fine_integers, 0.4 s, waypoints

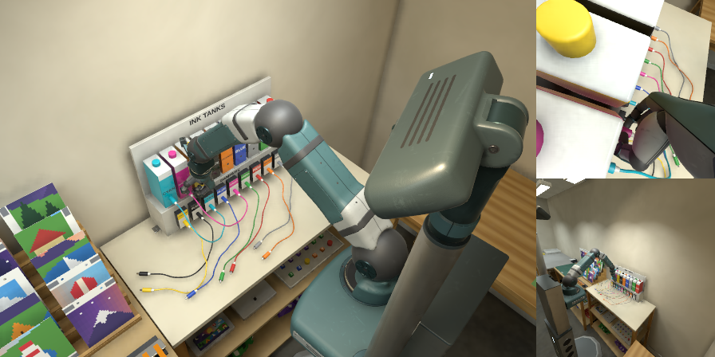R 672 48 153, 40 54 -74, -26 -71 -66, 2, tips 17 34 107, 19 55 108, 6 45 62. Base. Camera -110 531 1197, 46 -50 -74, -73 -68 1
67174,4837,15262,-23855,5127,-3911,166,1666,3355,10654,1866,5530,10781,607,4513,6235,0,0,0

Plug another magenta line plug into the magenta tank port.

67346,4818,15608,-23838,5103,-3931,0,1765,4368,10045,2164,4176,9930,608,4447,6317,6,0,-4
